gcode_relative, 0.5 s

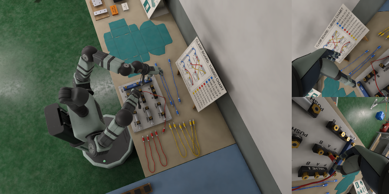R 431 91 906, 70 15 -70, -64 57 -51, 7, tips 13 26 104, 13 53 105, 6 38 53, -9 36 48. L 527 69 1150, 0 0 -100, -100 0 0, 81, tips 13 10 103, 18 -89 104, 3 -89 105, -11 -90 102. Base. Camera 325 -483 2408, 8 33 -94, 94 -34 -4

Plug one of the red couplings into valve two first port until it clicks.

T1 G91 G1 X0.5 Y-2.4 Z2.4 A-4.9 B-2.4 C0.2 S13.1
T1 M100 (thumb) -1.0 -0.3 0.0
T1 M100 (index) 1.0 1.2 0.5
T1 M100 (middle) 0.0 -0.9 5.5
T1 M100 (ring) 0.0 -0.8 4.7
T2 G91 G1 X0.8 Y-0.3 Z-0.4
